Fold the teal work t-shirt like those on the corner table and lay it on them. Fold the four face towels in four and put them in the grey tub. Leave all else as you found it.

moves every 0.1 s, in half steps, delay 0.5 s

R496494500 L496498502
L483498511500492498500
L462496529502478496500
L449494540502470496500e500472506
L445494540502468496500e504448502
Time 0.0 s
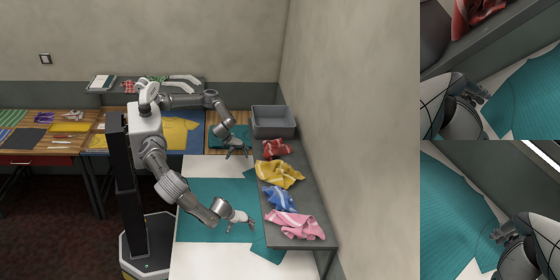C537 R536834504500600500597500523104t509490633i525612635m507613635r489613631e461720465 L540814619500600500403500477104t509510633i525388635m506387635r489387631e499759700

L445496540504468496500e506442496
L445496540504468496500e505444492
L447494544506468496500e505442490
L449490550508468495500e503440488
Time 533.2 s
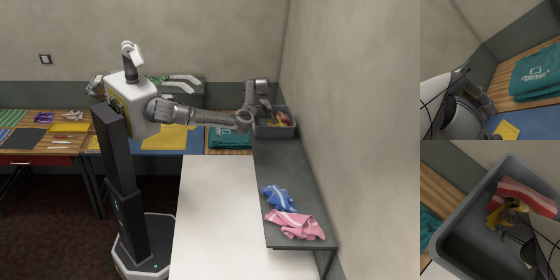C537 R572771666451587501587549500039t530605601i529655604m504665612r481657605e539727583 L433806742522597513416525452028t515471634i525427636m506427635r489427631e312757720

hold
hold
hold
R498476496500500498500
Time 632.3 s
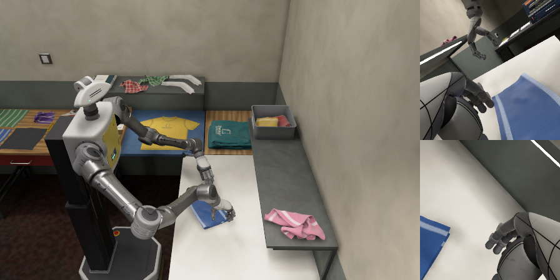C537 R512827515486599496596514526059t512513634i524588636m506589635r489589631e435754448 L492844596515594471458533584065t512489634i525409636m506408635r489408631e396813670

R475426458503510490500 L501530456512500505500
R479424465501510490500e464452473 L503532458512500505500
R482424467499512490500 L505532458512500503500
R484424467499512490500 L501532462510500503500
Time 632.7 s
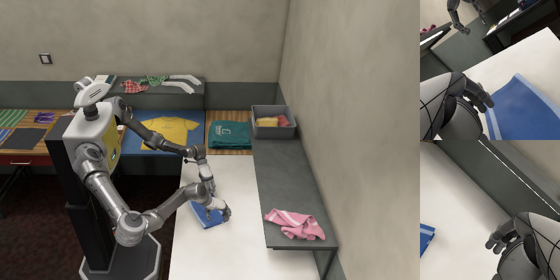C537 R506811503496600499598504520059t512513634i525588636m506589635r489589631e424746436 L494845581507599485458517589065t512489634i525409636m506408635r489408631e407813658

R482424467501512490500 L500528476
R482424467501512490500 L497526492502500500500
R482422469501510488500 L496524500
R482430473499510490500 L498520502
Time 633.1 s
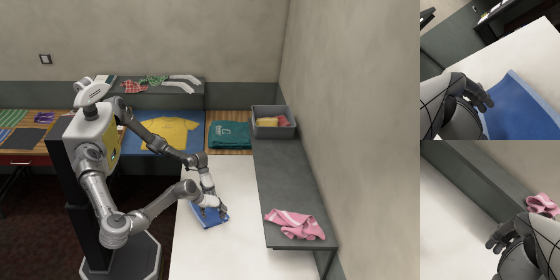C537 R502795494506600500599494512059t512513634i524588636m506589635r489589631e413736427 L494853571502600495457506590065t512489634i525409636m506408635r489408631e413813649

R489460485500506494500 L498512502
R498486496
hold
hold
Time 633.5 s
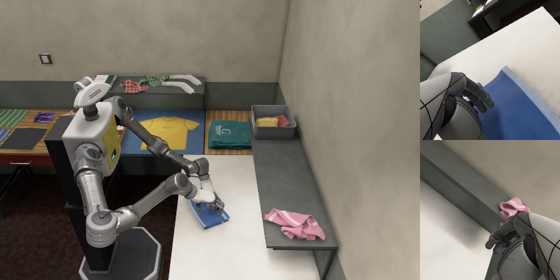C537 R499779486514599500599486503059t512513634i525588636m506589635r489589631e404727422 L495859566501600499457501590065t512489634i525409636m506408635r489408631e415813642

R496498502
hold
R494498504
R496498506 L496498502
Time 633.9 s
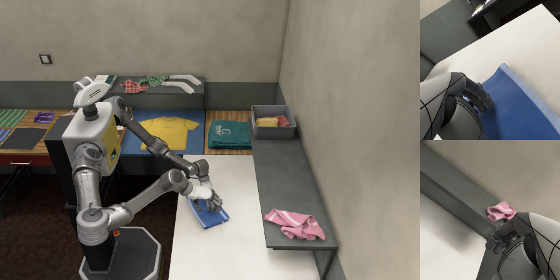C537 R497771483518598500598482500059t512513634i524588636m506589635r489589631e399722421 L494861566501600499457502590065t512489634i525409636m506408635r489408631e415813642

hold
L498498502
hold
hold
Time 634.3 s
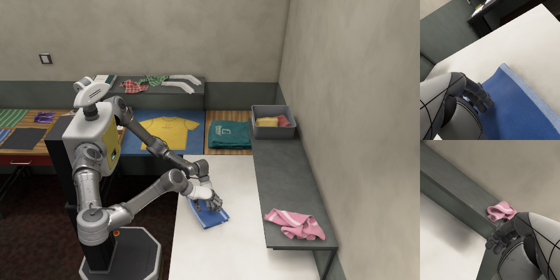C537 R497771483518598500598482500059t512513634i524588636m506589635r489589631e399722421 L494861566501600499457502590065t512489634i525409636m506408635r489408631e414813642

L498504502
L498514502
L498516502
L498514502
hold
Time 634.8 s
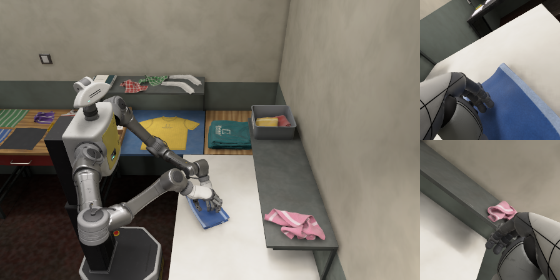C537 R497772483518598500598482500059t512513634i524588636m506589635r489589631e399722421 L494861567501600499457502590065t512489634i525409636m506408635r489408631e414813642

L498502502
hold
Lt500501500
Lt500499500
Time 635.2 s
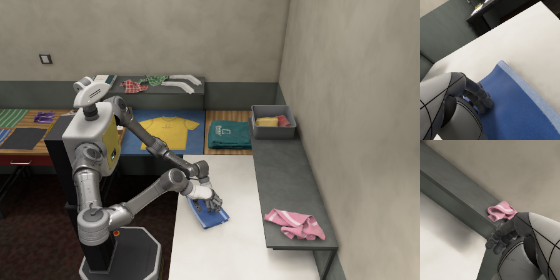C537 R497772483518598500598482500059t512513634i524588636m506589635r489589631e399722421 L494864567501600499457501590065t512489634i525409636m506408635r489408631e414814642

Lt501495500i500503500m500504501r500504500
Li500504500m500505500r500505500
Li500504500m500505500r500505500
Lt501496500i500505500m500505500r500505500
Lt501496500i500505500m500505500r500505500
Lt501496500i500505500m500505500r500505500
Lt501496500i500505500m500505500r500505500
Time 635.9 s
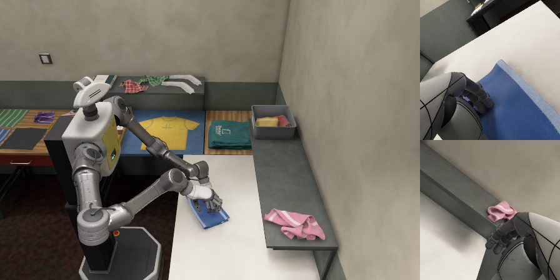C537 R497772483518598500598482500059t512513634i524588636m506589635r489589631e399722421 L494865567501600499457502590064t512489634i525409636m506409635r489409631e414814641

Lt501496500i500506500m500505500r500505500
Lt501495500i500506500m500505500r500505500
Lt501495500i500506500m500505500r500505500
Lt501495500i500507500m500505500r500505500
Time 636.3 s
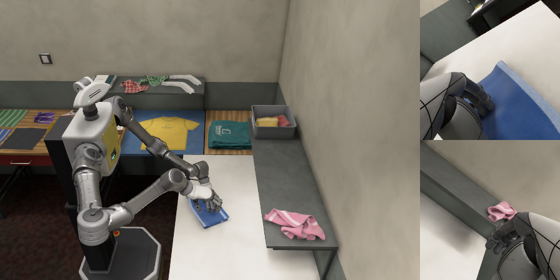C537 R497772483518598500598482500059t512513634i524588636m506589635r489589631e399722421 L494865567501600499457502590054t513485634i525415636m506415635r489416631e414814641

Lt501495500i500507500m500505500r500505500
Lt501495500i500507500m500505500r500505500
Lt501495500i500507499m500505500r500505500
Lt501494500i500508499m500505500r500505500
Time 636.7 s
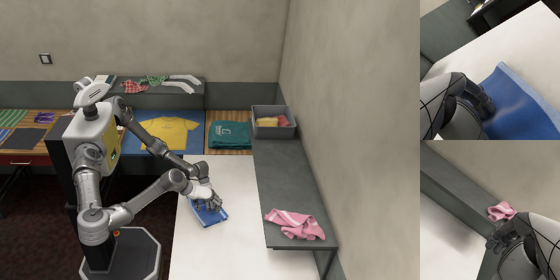C537 R497772483518598500598482500059t512513634i524588636m506589635r489589631e399722421 L494865567501600499457502590045t513482634i525421636m506421635r489422631e414814641

Lt501494500i500507500m500505500r500505500
Lt501493500i500506500m500505500r500505500
Lt501493500i500507500m500505500r500505500
Lt501493500i500508499m500505500r500505500
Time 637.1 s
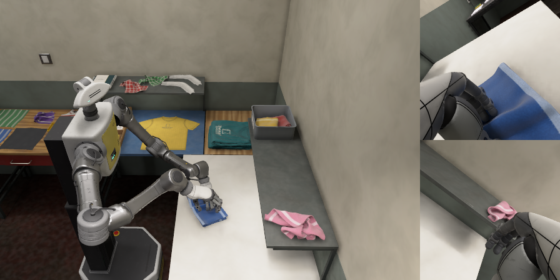C537 R497772483518598500598482500059t512513634i524588636m506589635r489589631e399722421 L494865567501600499457502590034t514477634i525428636m506427635r489429631e414814641

Lt501492499i500508499m500505500r500505500
Lt501492499i500508499m500505500r500505500
Lt501492499i500507499m500506500r500505500
Lt501497499i499507498m500506499r500506500
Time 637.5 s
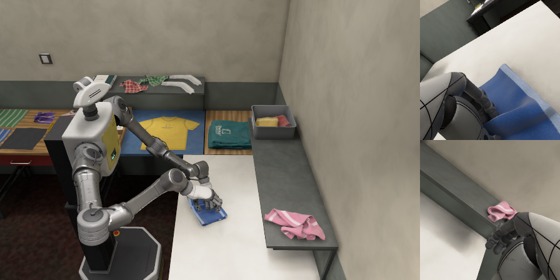C537 R497772483518598500598482500059t512513634i524588636m506589635r489589631e399722421 L494865567501600499457502590023t515473635i525435636m506433636r489435631e414814641

Li499503499m500506499r500506500
L498502502m500506499
Lm500506500
Lt501489498i499505499m500502499
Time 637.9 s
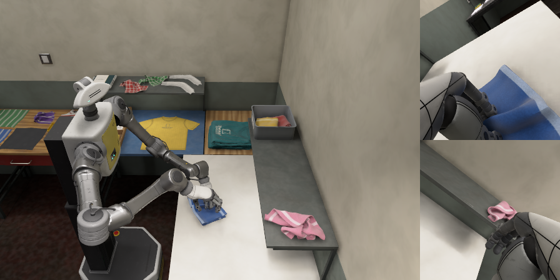C537 R497772483518598500598482500059t512513634i524588636m506589635r489589631e399722421 L494865567501600499457502590012t515468635i526442636m506439636r489442632e414814641

Lt503476493i497512495m499505496
Lt504465487i495518492m499509494
Lt505462485i495518492m499511495
Lt505463485
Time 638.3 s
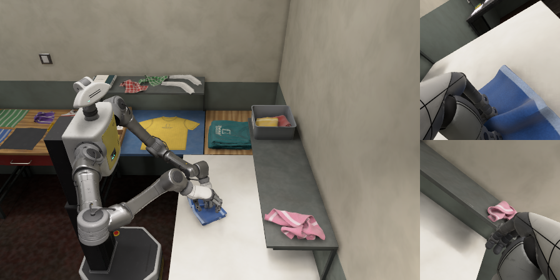C537 R497772483518598500598482500059t512513634i524588636m506589635r489589631e399722421 L494865567501600499457502590009t515469635i525445636m507444636r489448632e414814641

Lt505463485
Lt505462484i495518491m499511494
Lt505462485
Lt505463484
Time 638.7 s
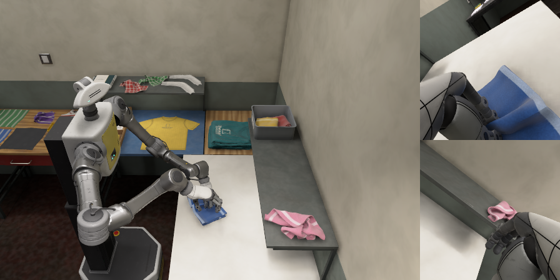C537 R497772484518598500598482500059t512513634i524588636m506589635r489589631e399722421 L494865567501600499457502590005t516467635i525448635m507445635r489449632e414814641

Lt505463484m499512494
Lt505463484
Lt505463484
Lt505463484
Lt505463484
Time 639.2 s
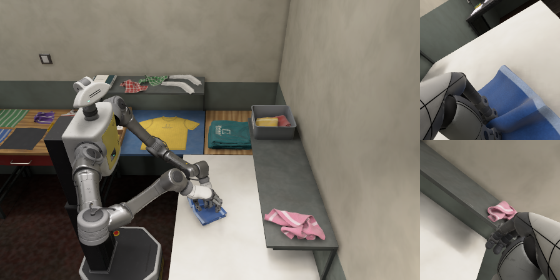C537 R497772484518598500598482500059t512513634i524588636m506589635r489589631e399722421 L495865567501600499457501590004t516466635i525447635m507445636r489448632e414814641

Lt505463484
Lt505463484
Lt505463484
Lt505463484
Lt505463484
Lt505463484
Lt505463484
Lt505463484
Lt505463484
Lt505463484
Lt505463484
Lt505463484
Lt505463484
Lt505463484
Lt505463484
Lt505463484
Lt505463484
Lt505463484
Lt505463484
L498498500t505463484
L498492500t505463484
L498488502t505463484
L498482502t505463485
L498478502t505463485
L498474502t505463485
L498470502t505463484
L498468502t505463484
L498466502t505463484
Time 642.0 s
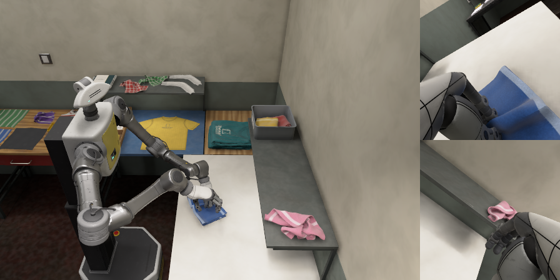C537 R497772483518598500598482500059t512513634i524588636m506589635r489589631e399722421 L495863567501600499457501590004t516466635i525447635m508445636r489448632e414814642

L498462500t505463484
L498458500t505463484
L498454502t505463484e512492497
L498450502t505463484e514492497
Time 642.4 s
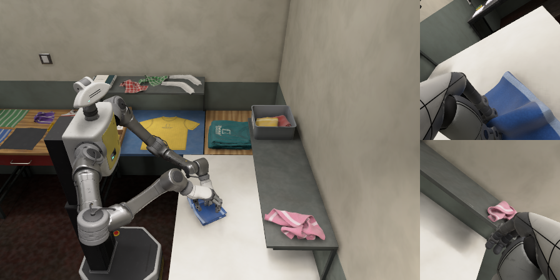C537 R497772483518598500598482500059t512513634i524588636m506589635r489589631e399722421 L494858567501600499457502590004t516465635i525447636m508445636r489448632e415813643

L498448500t505463484
L498446500t505463484
L498444502t505463484
L498444502t505463484
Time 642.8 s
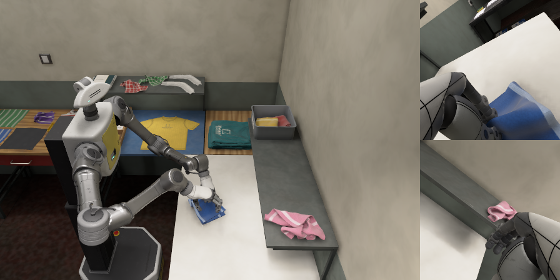C537 R497772483518598500598482500059t512513634i524588636m506589635r489589631e399722421 L494851567501600499457502590004t516465635i525447636m508445636r489449632e417812644

L498446502t505463484
L498452502t505463484
L498456502t505463484
L498470502t505463484
